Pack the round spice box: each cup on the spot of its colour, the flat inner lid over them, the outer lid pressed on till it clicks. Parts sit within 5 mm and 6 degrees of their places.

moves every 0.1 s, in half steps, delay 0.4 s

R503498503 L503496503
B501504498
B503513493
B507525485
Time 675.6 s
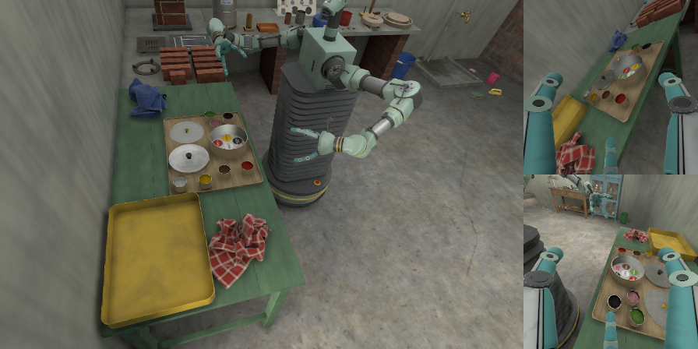C549 R475681590542534416412537471142t500418647i571541647m429541647e494698680 L557693464413532538543510589142t500582647i571459647m429459647e655641483

B511537478
B513547473
L501504492 B515553470
B516556467
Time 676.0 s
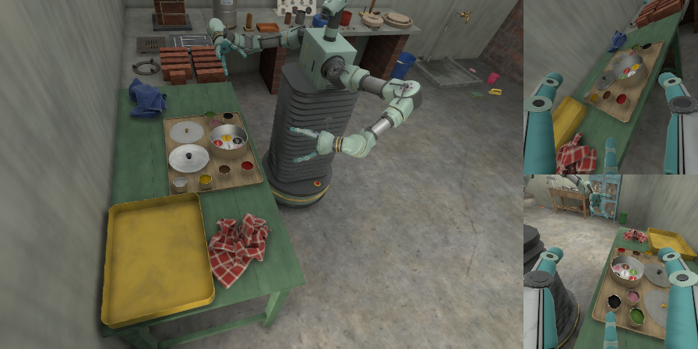C549 R475681589541533415411537472142t500418647i571541647m429541647e495698679 L555692463414532539545511589142t500582647i571459647m429459647e655641480

B517556467
B515553469
B513546473
B511538477
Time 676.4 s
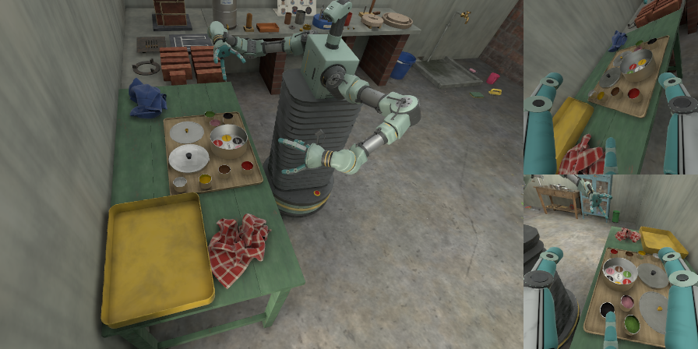C549 R473681577534534412409537479142t500418647i571541647m429541647e500698667 L543693444418532547552510585142t500582647i571459647m429459647e644641457

B508527484
B504515491
hold
hold
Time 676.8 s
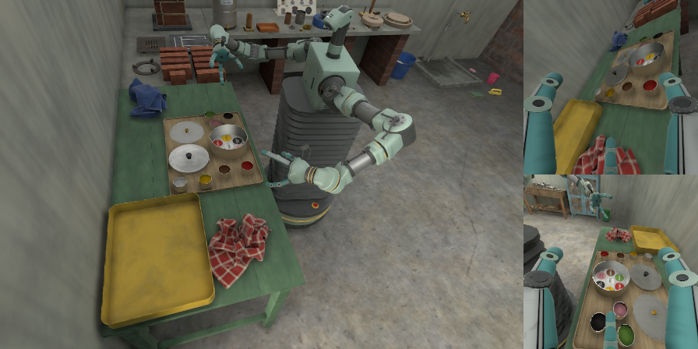C549 R471681566526534410408537488142t500418647i571541647m429541647e506698653 L528693428422532554559510580142t500582647i571459647m429459647e630641430

hold
hold
R499498493
hold
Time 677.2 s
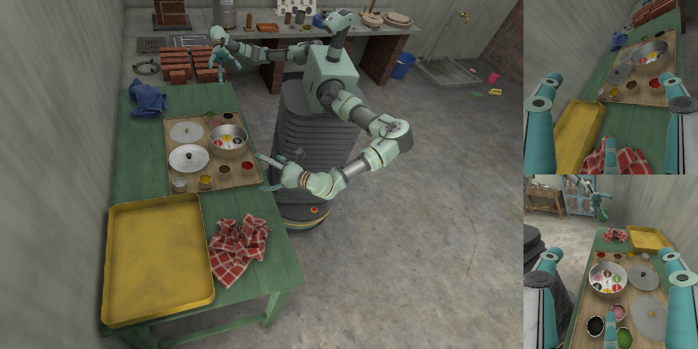C549 R470681564524534409408537490142t500418647i571541647m429541647e508698649 L524693424423532556561510578142t500582647i571459647m429459647e624640422

hold
hold
hold
hold
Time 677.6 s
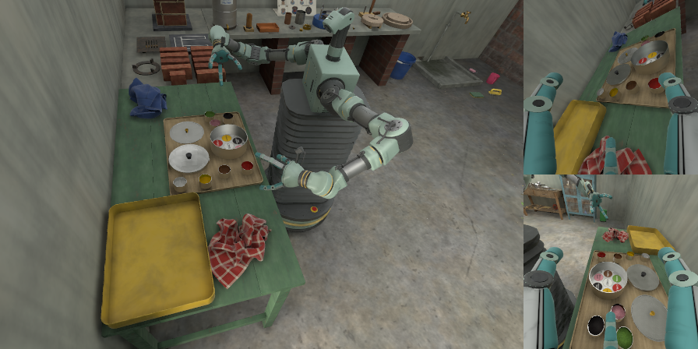C549 R470681564524534409408537490142t500418647i571541647m429541647e507698648 L524693424423532556561510578142t500582647i571459647m429459647e624641422

hold
R502498514
R499498533
R496498562
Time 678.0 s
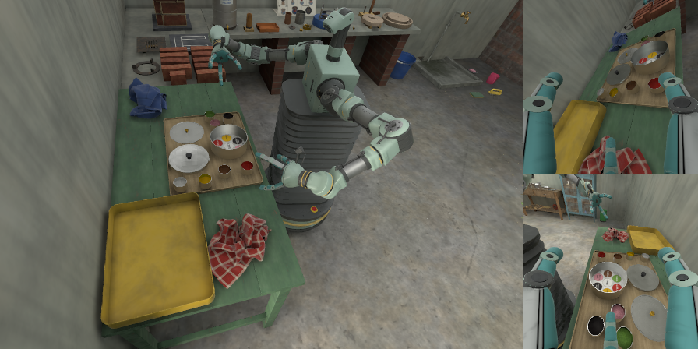C549 R470681564524534409408537490142t500418647i571541647m429541647e507698648 L524693425423532556561510578142t500582647i571459647m429459647e624641422

R495496585
R494496602
R493496607
R495498603
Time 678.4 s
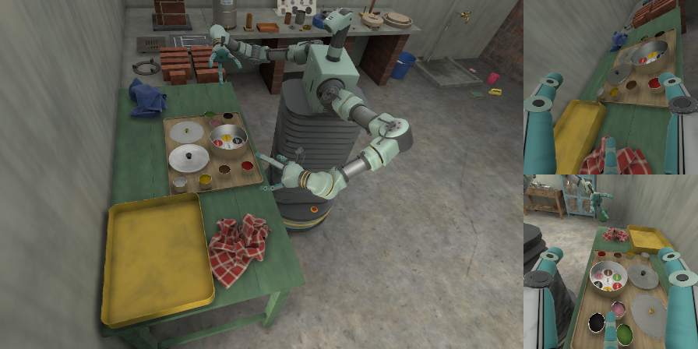C549 R470681566524534409408537490142t500418647i571541647m429541647e508697650 L524693424423532556561510578142t500582647i571459647m429459647e624641422

R494498593
R497498572
R498496549
R500498524
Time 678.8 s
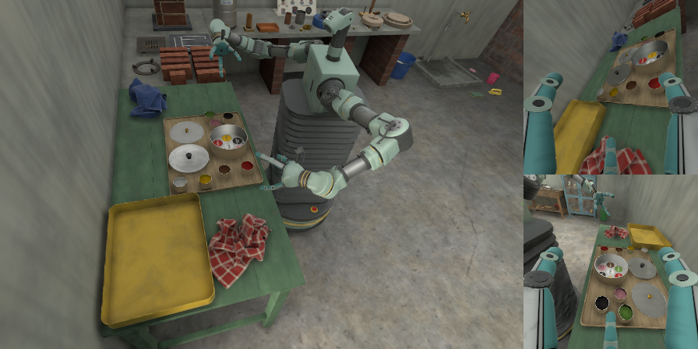C549 R468681584524534409408537490142t500418647i571541647m429541647e512694660 L524693425423532556561510578142t500582647i571459647m429459647e624641422

hold
hold
hold
hold
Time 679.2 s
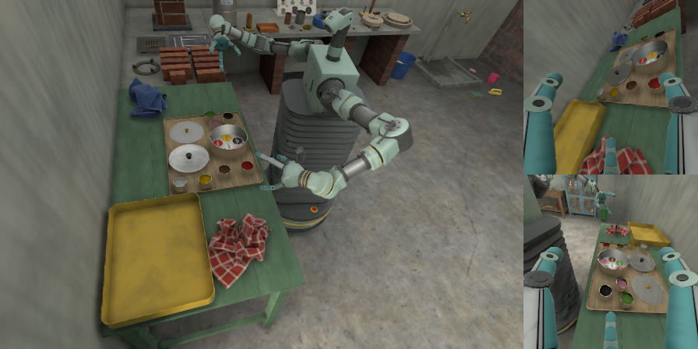C549 R467681598524534409408537490142t500418647i571541647m429541647e516690667 L524693425423532556561510578142t500582647i571459647m429459647e624641422

hold
R505496503
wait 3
L491498502t500496500i496502500m504502500
L481500503499500501500t500488500i489506500m511506500
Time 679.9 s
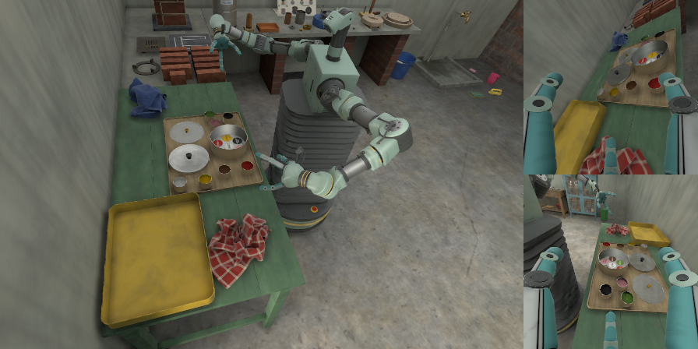C549 R467681599524534409408537490142t500418647i571541647m429541647e516689667 L524693424423532556561510578142t500582647i571459647m429459647e624641422

L469502504490500506500t500488500i490506500m510506500
L463506503481500512500t500490500i491506500m509506500
L464506502475502514500t500494500i491506500m509506500
L470506502472502514500t500495500i490506500m510506500
L474506501469502514500t500495500i490505500m510505500
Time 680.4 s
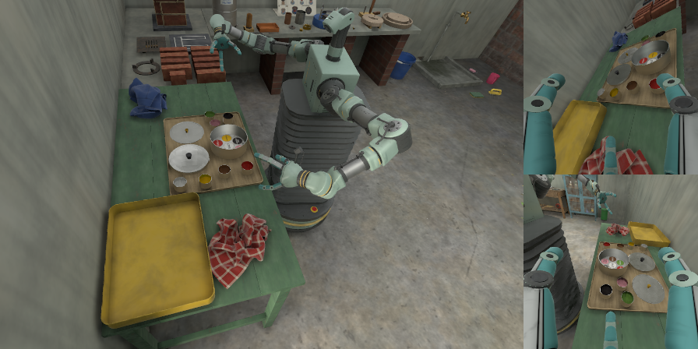C549 R467681599524534409408537490142t500418647i571541647m429541647e516689667 L522693425423532556561510578137t500577647i566462647m434462647e623642421

L476506503469502514500t500494500i490505500m510505500
L474504501469502514500t500493500i491505500m509505500
L473504503469502514500t500492500i496502500m504502500
L474504501469502514500t500491500i497502500m503502500
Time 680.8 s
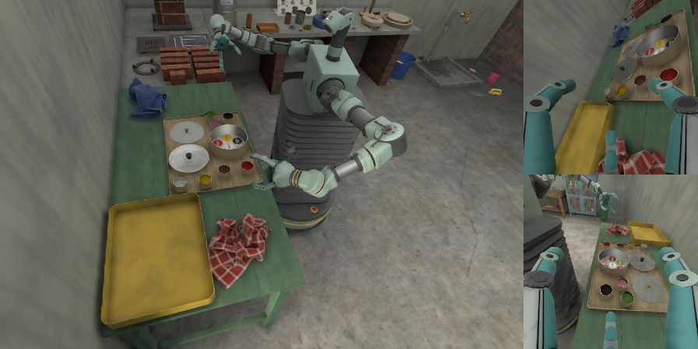C549 R467681599524534409408537490142t500418647i571541647m429541647e516689667 L515695425421533552561526575110t500566647i554469647m446469647e620645419

L474506501471504512500t500491500
L474504501471504512500t500496500i489507499m511507499
L473504500470504511500t500501500i499501500m501501500
L474504501470502511500t500496499i496502499m504502499
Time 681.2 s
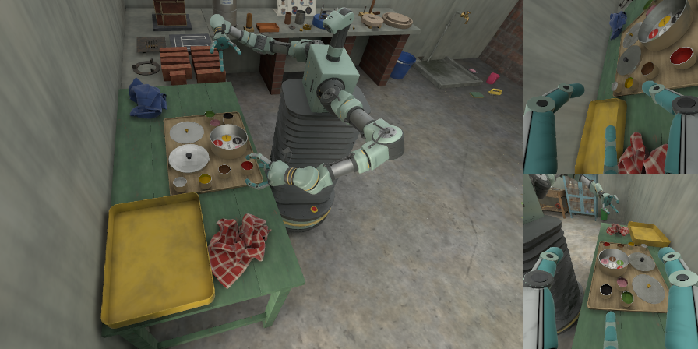C549 R467681599524534409408537490142t500418647i571541647m429541647e516689667 L510696424419536546558546567089t500557647i544475647m456475647e619647418

L476506500470502511500t500498500i504497500m496497500
L474504501470504511500t500498500i503498500m497498500
L473504500468504509500
L473504500468504509500
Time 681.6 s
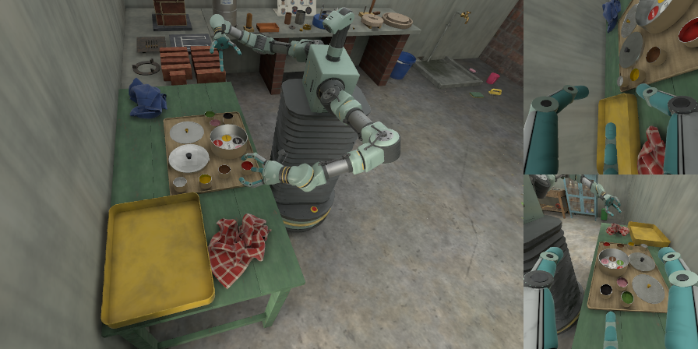C549 R467681599524534409408537490142t500418647i571541647m429541647e516689667 L504698424417538541555563555075t500551647i538478647m462478647e617649417

L473504500467504508500
L475504498468504507500
L475502498468504507500
L475502498468506507500
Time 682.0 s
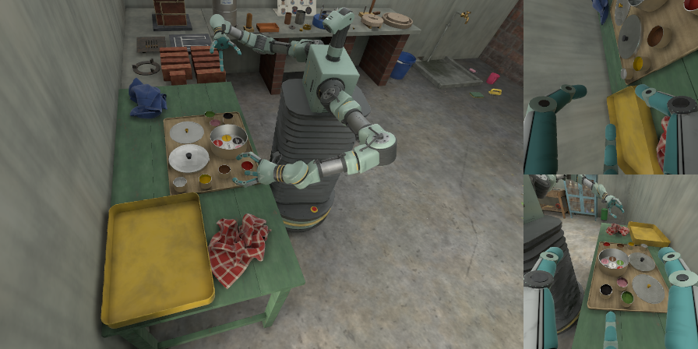C549 R467681599524534409408537490142t500418647i571541647m429541647e516689667 L499699424415540535552576539080t500548647i541476647m459476647e614651416

L473502500468506507500
L475502498468506507500
L475502498468506507500
L476502500469506504500e470502497
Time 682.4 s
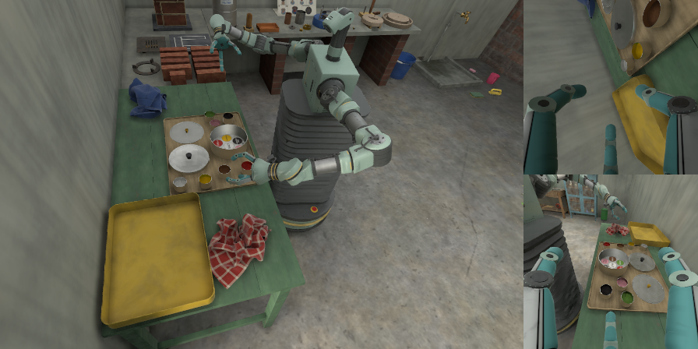C549 R467681599524534409408537490142t500418647i571541647m429541647e516689667 L493701423414542529549585521080t500548647i542476647m458476647e610652415

L475502498469506504500
L475502498469506504500
L475500498469506504500
L476500500467506502500
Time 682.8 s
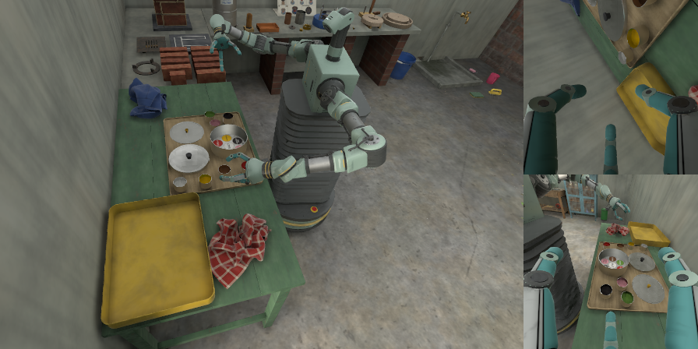C549 R467681599524534409408537490142t500418647i571541647m429541647e516689667 L488702422413544524546589503080t500548647i542476647m458476647e605653415

L476500500467506502500
L474500501467506502500
L473500500469508501500
L473500500467508499500
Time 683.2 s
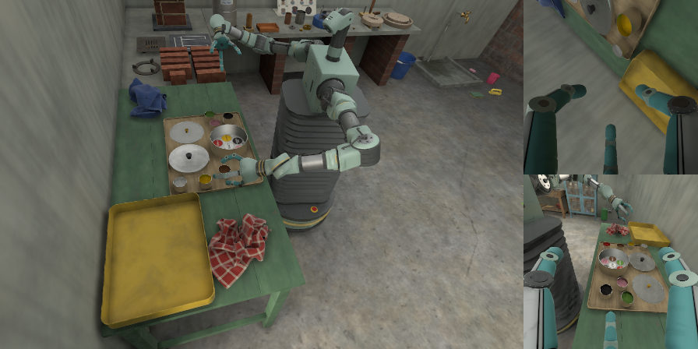C549 R467681599524534409408537490142t500418647i571541647m429541647e516689667 L482703422413546517543588480080t500548647i542476647m458476647e600652414

L476500500467508499500
L474498501467508499500
L474498501469508498500
L474498501469508498500
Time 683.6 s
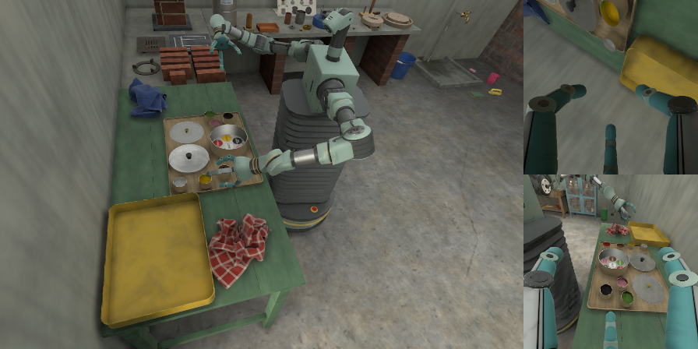C549 R467681599524534409408537490142t500418647i571541647m429541647e516689667 L476704421413548511541582460080t500548647i542476647m458476647e592645416

L474500501469508498500
L473498503469508498500e430456535
L473498503469508498500e428458540
L473498503469510495500e428462542
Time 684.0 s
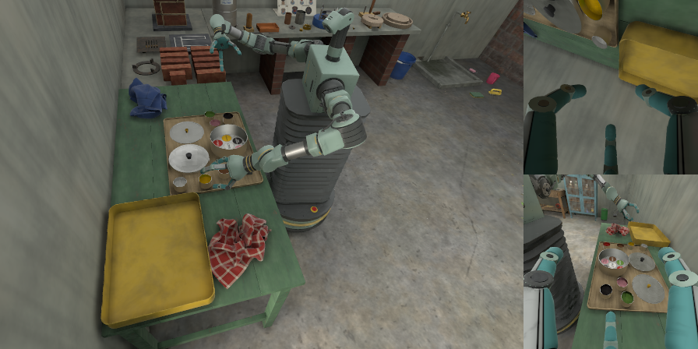C549 R467681599524534409408537490142t500418647i571541647m429541647e516689667 L471704421414551505539571441080t500548647i542476647m458476647e582636420

L474500504469510495500e429470544
L473498505469510495500
L474500504469510495500
L473500503468510494500
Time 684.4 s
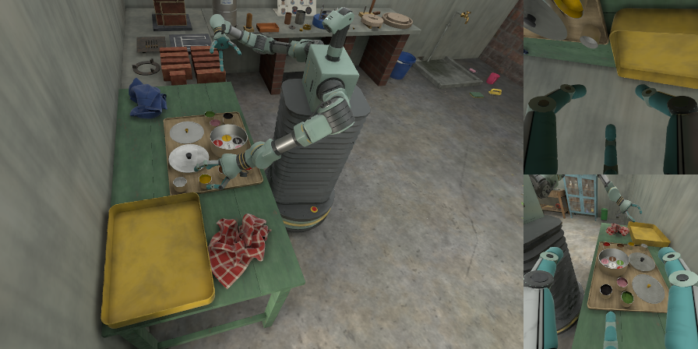C549 R467681599524534409408537490142t500418647i571541647m429541647e516689667 L465705421415553499536557426080t500548647i542476647m458476647e570628426

L474500504469510492500e444490542
L473500505469510492500e448496538
L473500505471510494500e453500534
L473500508469510492500e450500537
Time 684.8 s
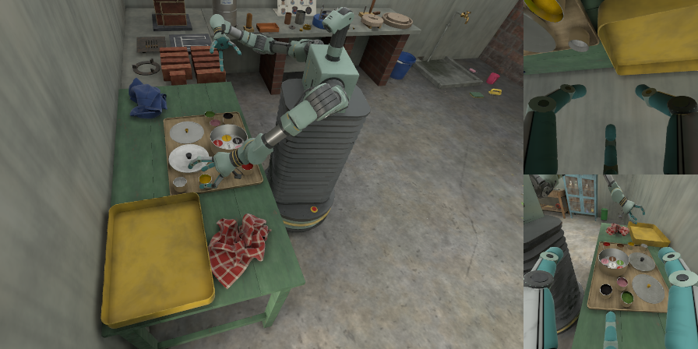C549 R467681599524534409408537490142t500418647i571541647m429541647e516689667 L460705421416555494532540414080t500548647i542476647m458476647e558622434

L473502508471510491500e451500538
L474504510471510491500e452504537
L475504508471512491500e461510529
L475504508471512491500e471514518
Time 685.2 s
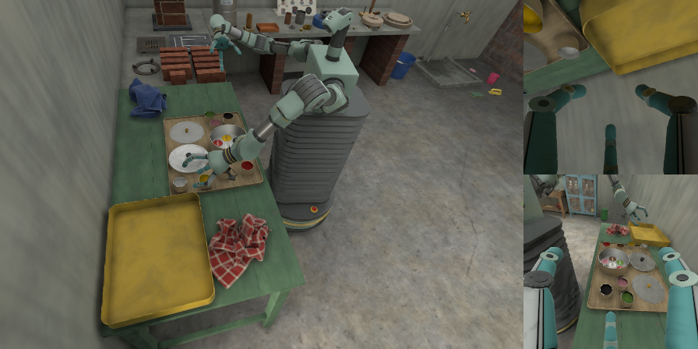C549 R467681599524534409408537490142t500418647i571541647m429541647e516689667 L454706422419557489527520406080t500548647i542476647m458476647e549620441

L475504508472512490500e475518508
L474506510472512490500e477520504
L475508511471512488500e479522503
L478510514471512488500e479524503
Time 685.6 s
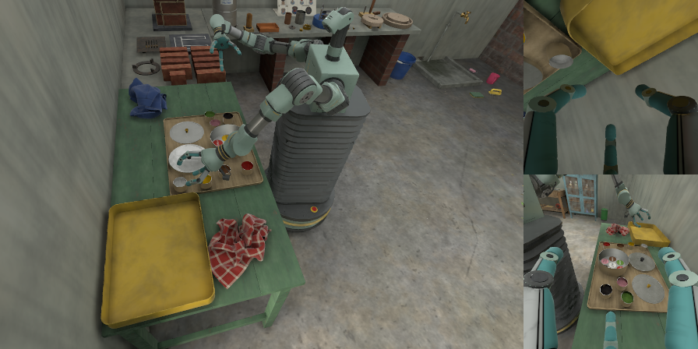C549 R467681599524534409408537490142t500418647i571541647m429541647e516689667 L449707423421559483520500402080t500548647i542476647m458476647e541620448

L479510516472514487500e480524504
L481512517472514487500e478526506
L482514516472514487500e477528504
L485514516471514485500e477526504
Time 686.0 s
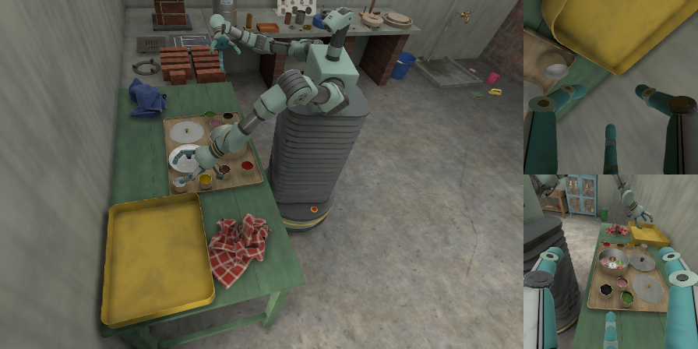C549 R467681599524534409408537490142t500418647i571541647m429541647e516689667 L443709425423561478512481403080t500548647i542476647m458476647e538623449

L488516516473514484500e478526506
R503498500 L490518519474514486500e477526507
L492520521475514484500e477528507
L493518519475514484500e478526509
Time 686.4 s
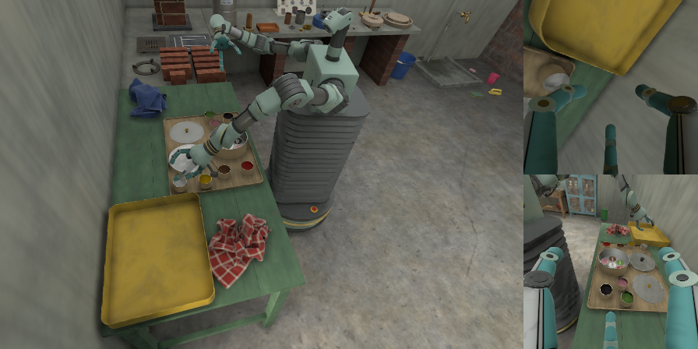C549 R467681599524534409408537490142t500418647i571541647m429541647e516689667 L439712428427563474501463407080t500548647i542476647m458476647e535627449

L496520520475514484500e478528509
L496522520475516484500e478530509
L494520521475516484500e478530509
L496522520477516483500e477532507
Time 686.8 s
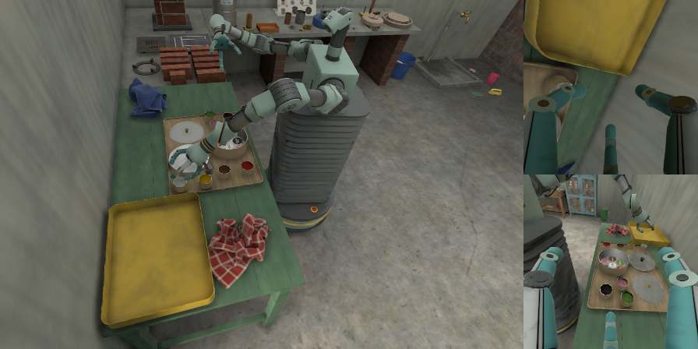C549 R467681599524534409408537490142t500418647i571541647m429541647e516689667 L437716431430565469489448415080t500548647i542476647m458476647e532631449

L495520518478514485500e480532507
L499514511485510489500e484524506
Le490516504
hold
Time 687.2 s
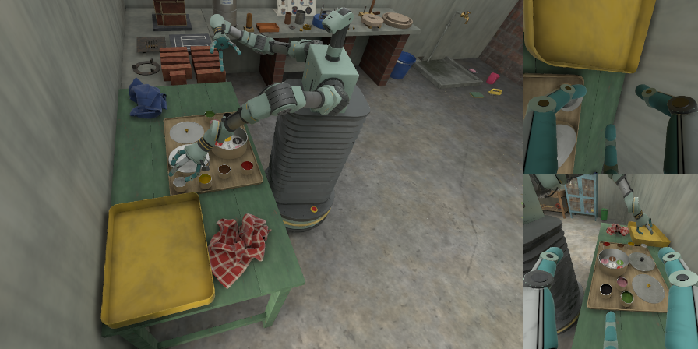C549 R467681599524534409408537490142t500418647i571541647m429541647e516689667 L435720435434567465475437427080t500548647i542476647m458476647e529636450

hold
hold
hold
hold
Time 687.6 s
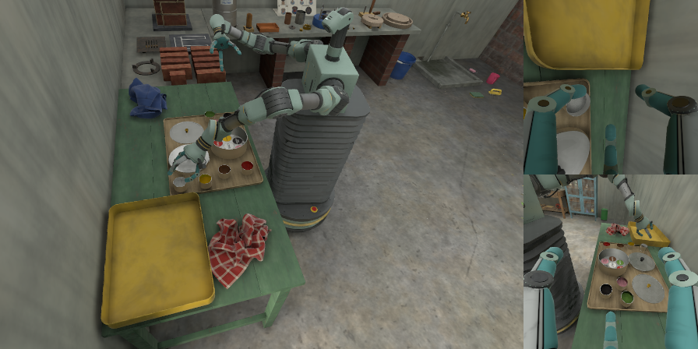C549 R467681599524534409408537490142t500418647i571541647m429541647e516689667 L434724437437568463465432436080t500548647i542476647m458476647e527639450

L503494500
hold
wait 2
L500508506492506494500e488516508
L496516511485510486500e483530507
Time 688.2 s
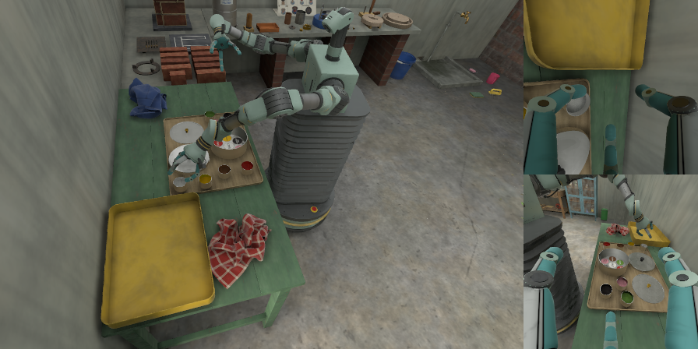C549 R467681599524534409408537490142t500418647i571541647m429541647e516689667 L434723437437568463465432435080t500548647i542476647m458476647e527639450

L498514513487510488500
hold
hold
hold
L504498499
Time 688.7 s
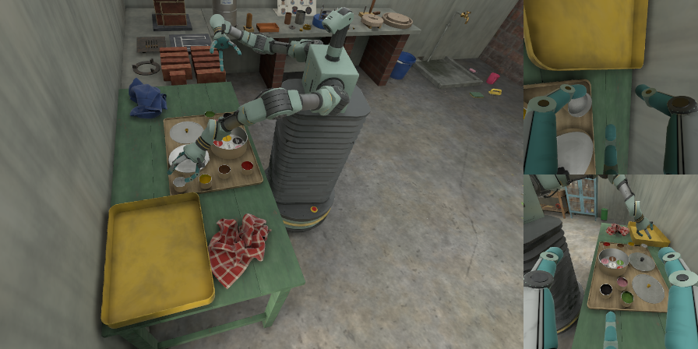C549 R467681599524534409408537490142t500418647i571541647m429541647e516689667 L434725438438569462460431440080t500548647i542476647m458476647e526641450

hold
hold
hold
L515484502e508498491
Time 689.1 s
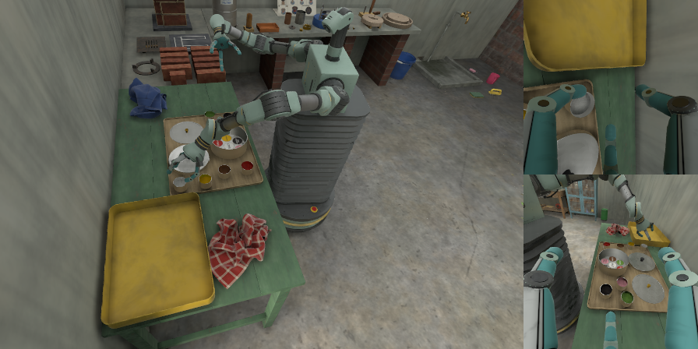C549 R467681599524534409408537490142t500418647i571541647m429541647e516689667 L434726439439569461457430443080t500548647i542476647m458476647e526642450

L531470505e524494473
L553444506e545470463
L573426507e559448464
L584412511e567436467
L589412512e573436470
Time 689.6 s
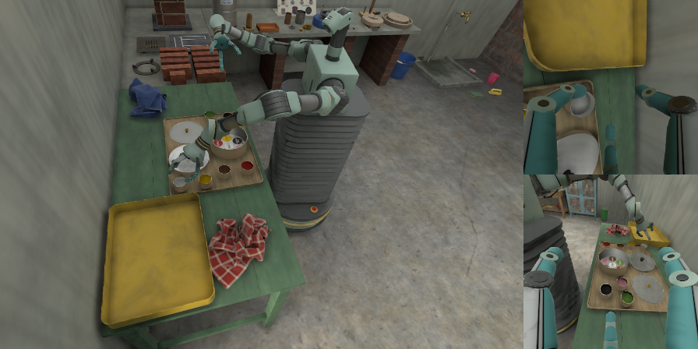C549 R467681599524534409408537490142t500418647i571541647m429541647e516689667 L434725439439569461457430443080t500548647i542476647m458476647e526642450

L589414512499500499500e574442475
L582420511
L566436508
L545456506
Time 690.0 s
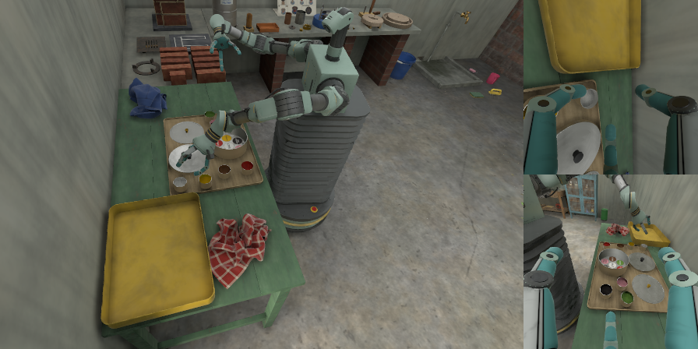C549 R467681599524534409408537490142t500418647i571541647m429541647e516689667 L446713440439569461458430443080t500548647i542476647m458476647e538633442

L524476503
hold
hold
hold
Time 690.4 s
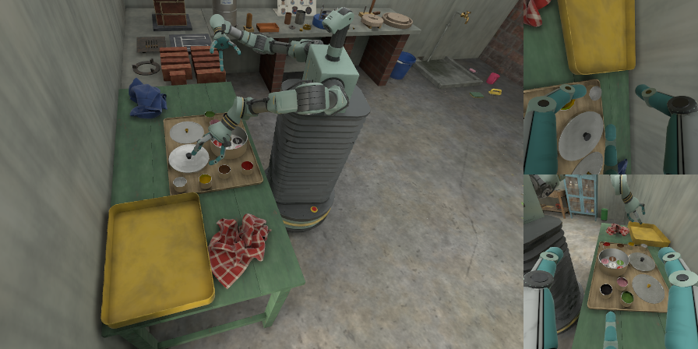C549 R467681599524534409408537490142t500418647i571541647m429541647e516689667 L460700442439569461457430443080t500548647i542476647m458476647e552623437

hold
B500503501
B500512506
L503498497 B499524512
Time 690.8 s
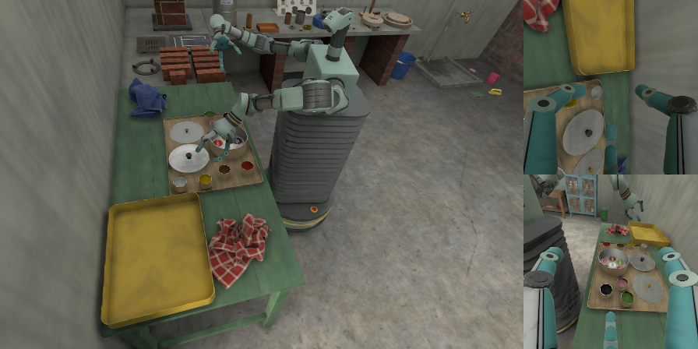C549 R467681599524534409408537490142t500418647i571541647m429541647e516689667 L464696443439569461457430443080t500548647i542476647m458476647e555621437

B499536517
B499547522
B498556526
B497561529
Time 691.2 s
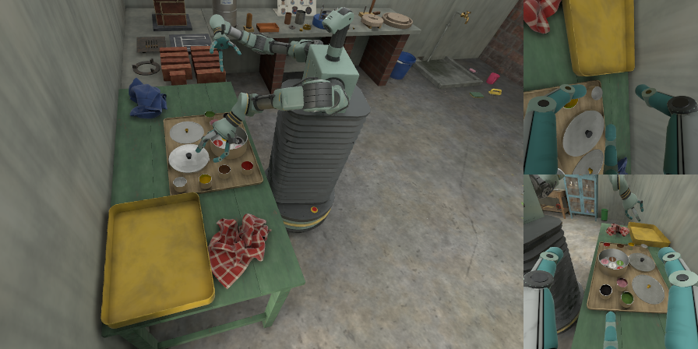C549 R467681598524533409408537489142t500418647i571541647m429541647e516689665 L465695441439569460457430443080t500548647i542476647m458476647e556621435

L504496502 B497562530
B498561530
B498558528
B498552525
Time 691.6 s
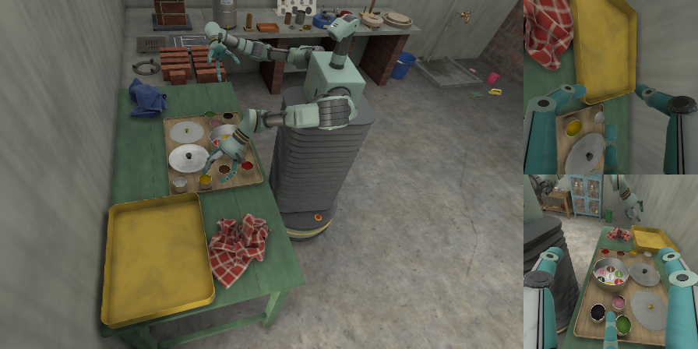C549 R467681569530534411409537483142t500418647i571541647m429541647e511689640 L475696412442569457461430440080t500548647i542476647m458476647e567621413

B498544521
B499534516
B500521510
B500509505
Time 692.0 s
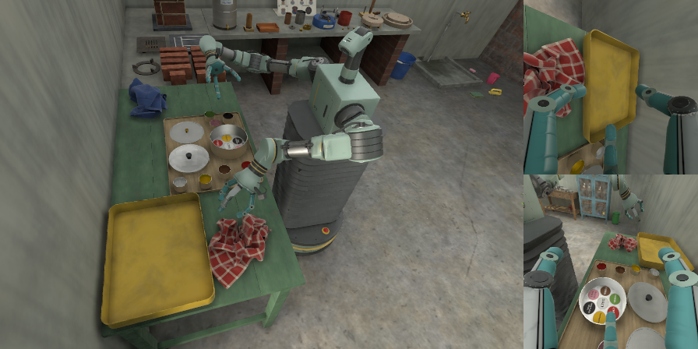C549 R470681535537534413410537476142t500418647i571541647m429541647e508689606 L490696380445569452466430437080t500548647i542476647m458476647e583621385

hold
hold
hold
hold
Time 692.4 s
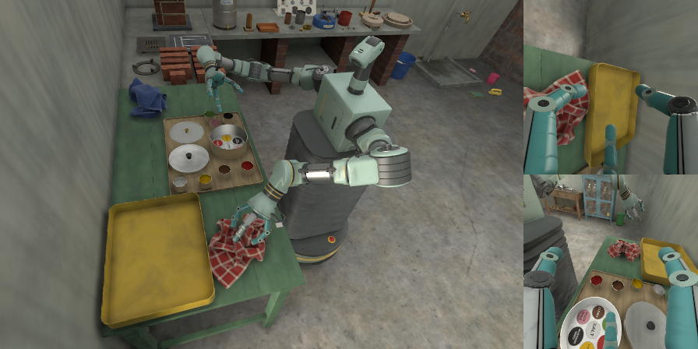C549 R475680508542534416412537471142t500418647i571541647m429541647e508689587 L504696354448569450470430435080t500548647i542476647m458476647e594621369

hold
hold
hold
hold
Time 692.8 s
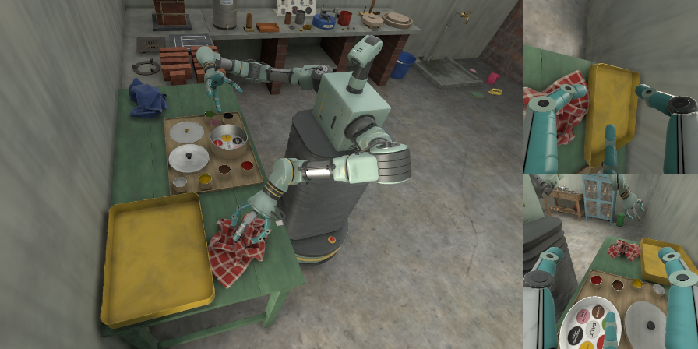C549 R474681510542533416412537471142t500418647i571541647m429541647e508689586 L504695356449569449470430436080t500548647i542476647m458476647e594621369

R495506488501502499500t500504500i497498500m503498500
R486516472503506497500t500512500i490494500m510494500
R480524453509516492500i490494500m510494500
R476528446513526488500t500510499i491495499m509495499
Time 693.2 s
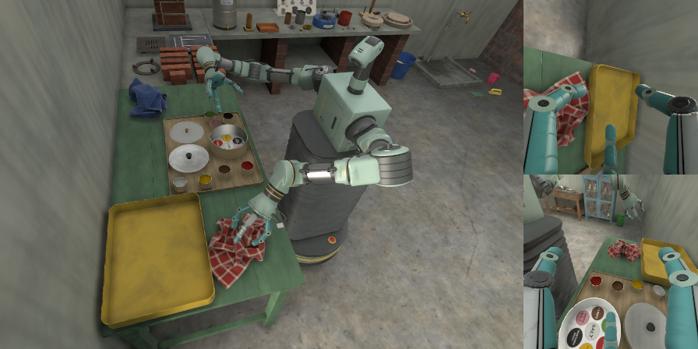C549 R474681508542534416412537471142t500418647i571541647m429541647e508689586 L504696355449569449470430435080t500548647i542476647m458476647e594621368

R475528445515534484500t500506500i491495500m509495500
R476526446515536481500t500505500i490495500m510495500
R476526449515538481500t500505500i490494500m510494500
R476524449515538481500t500506500i490494500m510494500
